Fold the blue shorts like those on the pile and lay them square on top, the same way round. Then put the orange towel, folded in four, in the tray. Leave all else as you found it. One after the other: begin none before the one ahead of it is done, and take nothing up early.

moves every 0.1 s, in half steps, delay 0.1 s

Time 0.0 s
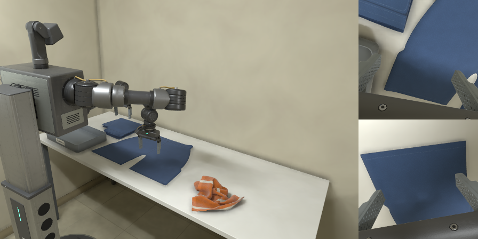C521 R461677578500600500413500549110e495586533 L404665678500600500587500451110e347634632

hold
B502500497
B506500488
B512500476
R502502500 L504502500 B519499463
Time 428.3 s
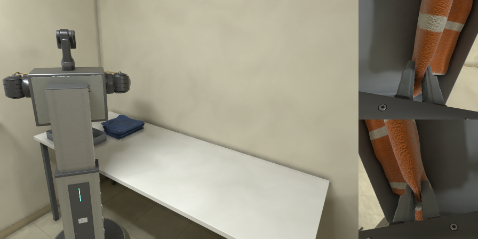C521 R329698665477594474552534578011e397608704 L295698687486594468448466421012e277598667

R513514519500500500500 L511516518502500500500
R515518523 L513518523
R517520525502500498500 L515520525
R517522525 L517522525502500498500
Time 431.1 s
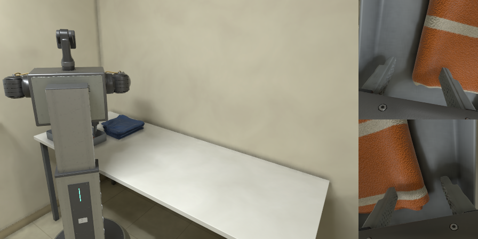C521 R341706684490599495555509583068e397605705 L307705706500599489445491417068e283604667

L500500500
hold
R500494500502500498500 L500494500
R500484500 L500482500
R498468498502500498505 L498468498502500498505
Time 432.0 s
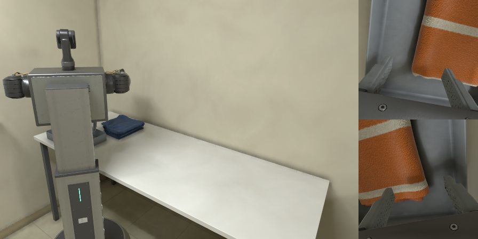C521 R341697683492600498555506584077e396598705 L307697706501600492445494417077e276597667

R494432490 L492432492
R495434486502500498506 L490432490502500498506
R495434484502500498500 L488432490
R495432482502500498507 L483434487500500498507
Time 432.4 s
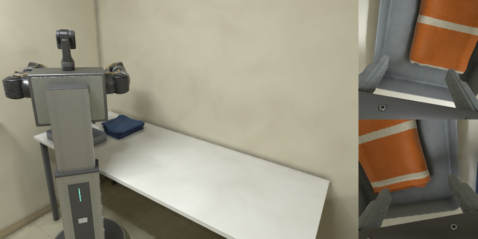C521 R340683681494600500555503584089e393587705 L305682704503600495445497416089e268586665

R493432478 L481434487
R493434476502500498506 L477434485500500500506
R493436474 L477434485502500500500
R493438474500500498505e483438483 L475438485502500498505
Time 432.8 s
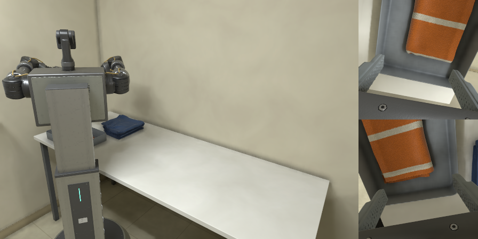C521 R338667676495600502555501584102e390573703 L301667701504600496445498416102e259574661

R493444474500500498500e481428477 L475444485
R493454476502500498503e481434477 L477454485500500500503
R495464480e489456484 L483464487500500500500
R498478488e494478492 L488478494
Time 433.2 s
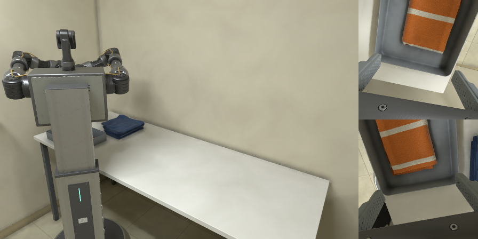C521 R337657672496600503555500584110e387563700 L296657698504600497445500416110e254568658

R500490496 L496490498
hold
hold
hold
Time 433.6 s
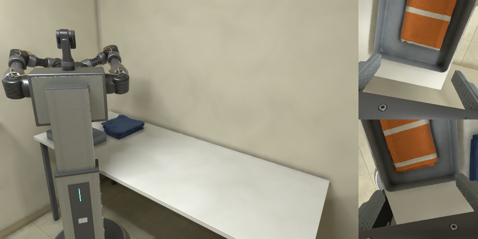C521 R337654670496600503555500584110e386560698 L295654698505600497445500416110e252566657

hold
L500500500
hold
hold
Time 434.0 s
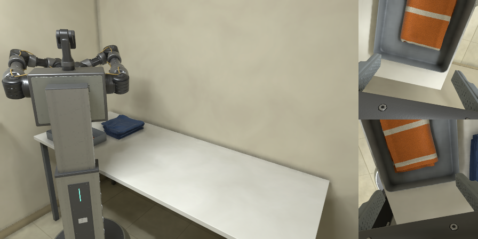C521 R337654670496600503555500584110e386560698 L295654697505600497445500416110e252566657

hold
hold
hold
hold
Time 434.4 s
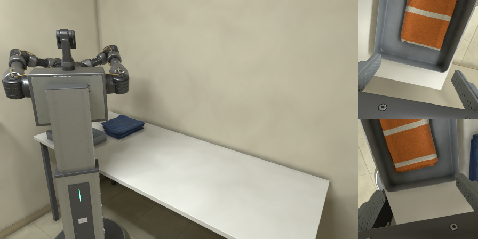C521 R337654670496600503555500584110e386560698 L295654698505600497445500416110e252566657

hold
hold
hold
hold
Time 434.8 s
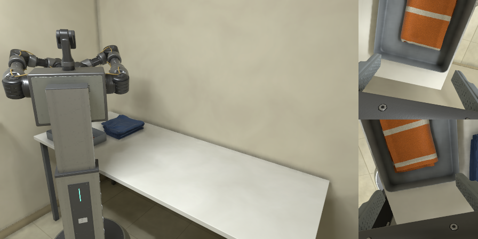C521 R337654670496600503555500584110e386560699 L295654698505600497445500416110e252566657

done
